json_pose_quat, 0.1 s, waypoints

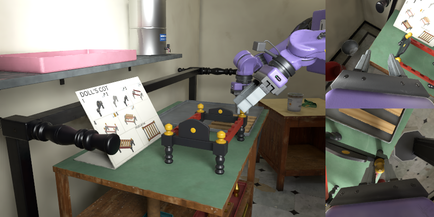R 395 -159 895, 0 0 -100, -100 -4 0, 27. L 542 259 1027, 70 -10 -71, -14 -99 0, 50. Base. Camera 793 993 1204, -5 -97 -25, -100 5 -1
{"right": {"position": [0.395, -0.159, 0.895], "rotation": [0.000, -0.721, 0.693, 0.001], "gripper": 0.027}, "left": {"position": [0.542, 0.259, 1.027], "rotation": [0.027, 0.922, -0.064, 0.380], "gripper": 0.050}, "base": [0.000, 0.000, 0.000]}

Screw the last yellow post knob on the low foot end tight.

{"right": {"rotation": [0.000, -0.491, 0.871, 0.001], "gripper": 0.000}, "left": {"rotation": [0.026, 0.922, -0.064, 0.380]}}
